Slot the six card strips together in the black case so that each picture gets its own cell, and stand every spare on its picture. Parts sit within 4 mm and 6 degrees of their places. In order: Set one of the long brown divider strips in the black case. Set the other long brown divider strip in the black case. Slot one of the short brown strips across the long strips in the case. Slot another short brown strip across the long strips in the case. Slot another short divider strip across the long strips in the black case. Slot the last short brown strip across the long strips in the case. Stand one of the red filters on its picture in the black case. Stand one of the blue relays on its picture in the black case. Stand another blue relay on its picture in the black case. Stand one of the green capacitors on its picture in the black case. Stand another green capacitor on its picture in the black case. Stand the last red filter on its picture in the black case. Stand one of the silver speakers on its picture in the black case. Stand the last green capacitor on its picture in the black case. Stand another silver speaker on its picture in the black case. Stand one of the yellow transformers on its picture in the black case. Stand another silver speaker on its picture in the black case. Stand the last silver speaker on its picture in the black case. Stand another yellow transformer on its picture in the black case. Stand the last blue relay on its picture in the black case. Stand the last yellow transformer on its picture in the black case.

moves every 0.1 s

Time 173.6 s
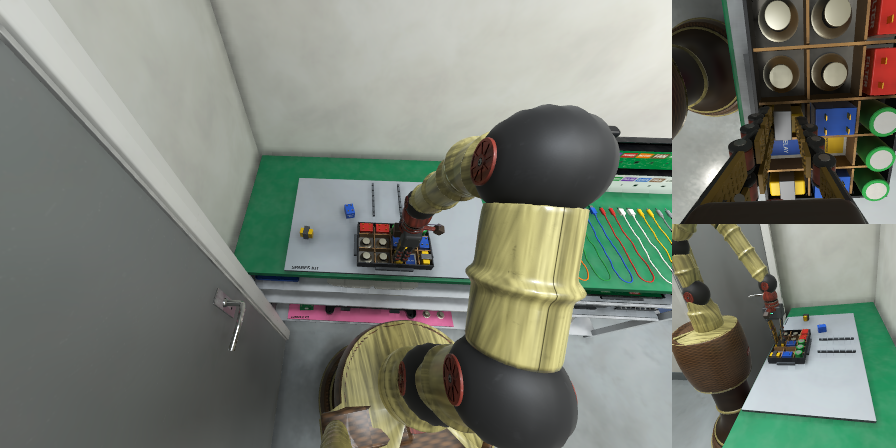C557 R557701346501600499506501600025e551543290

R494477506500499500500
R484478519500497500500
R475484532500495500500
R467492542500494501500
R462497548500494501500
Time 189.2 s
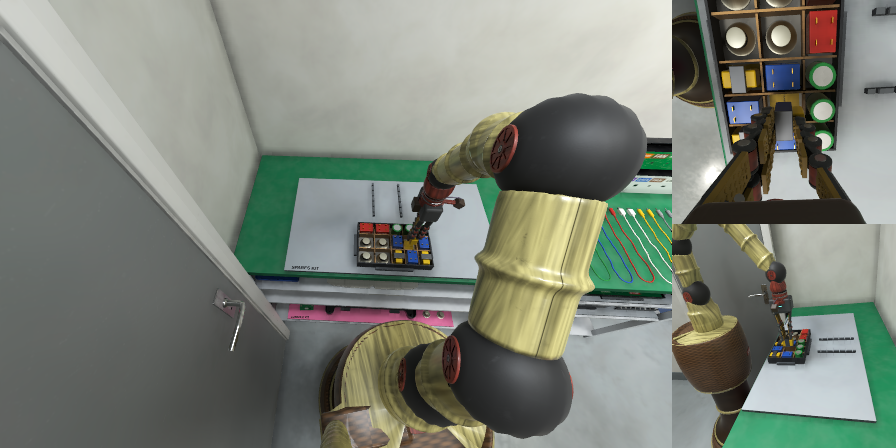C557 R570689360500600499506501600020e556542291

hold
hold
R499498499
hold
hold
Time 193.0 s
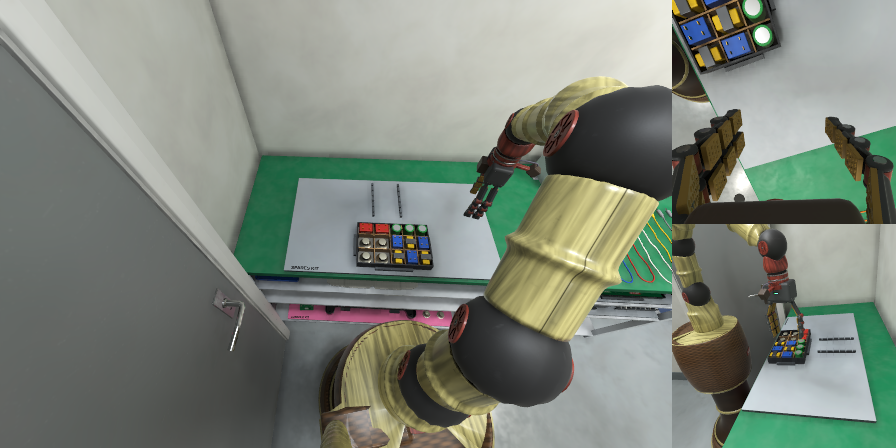C557 R611664372500600499533501594090e569540292

R500498499
hold
hold
R498498499
hold
R498498499
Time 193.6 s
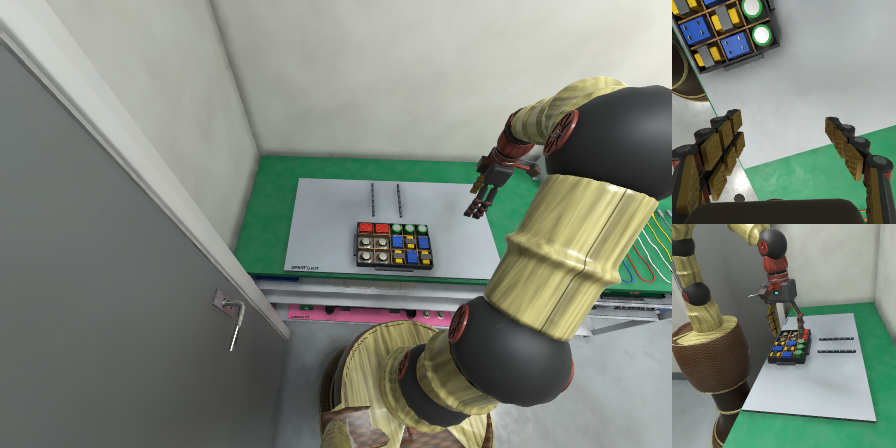C557 R611664372500600499533501594090e569540292

hold
hold
hold
hold
hold
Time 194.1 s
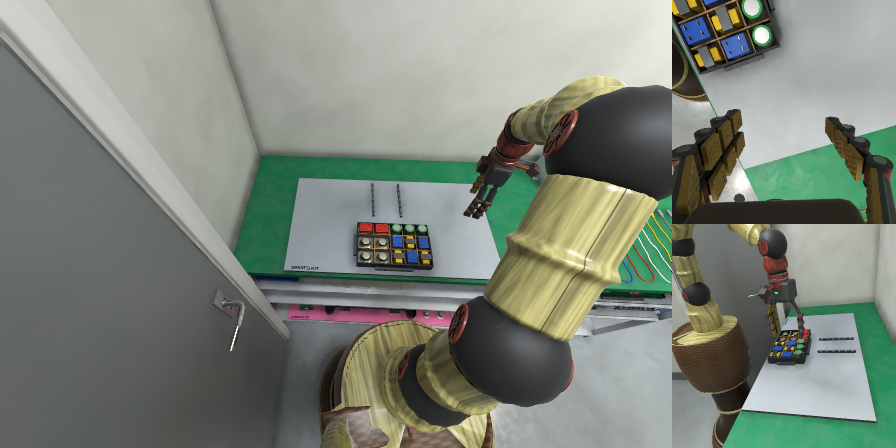C557 R611664372500600499533501594090e569540292

hold
hold
hold
hold
hold
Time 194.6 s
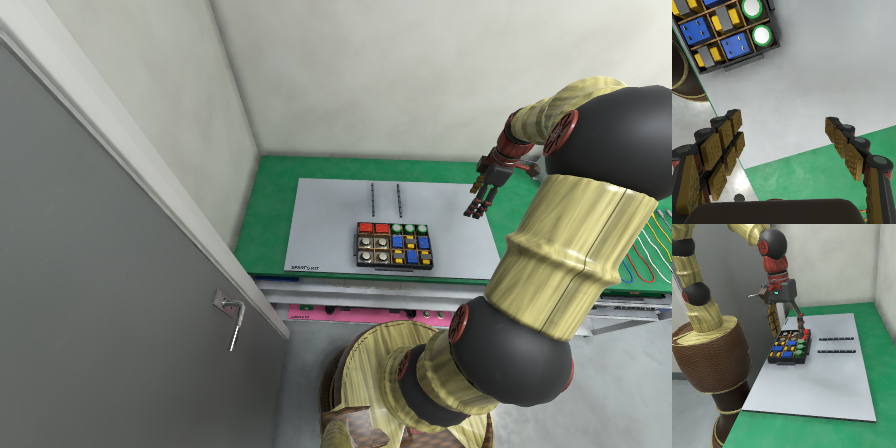C557 R611664372500600499533501594090e568540292

done
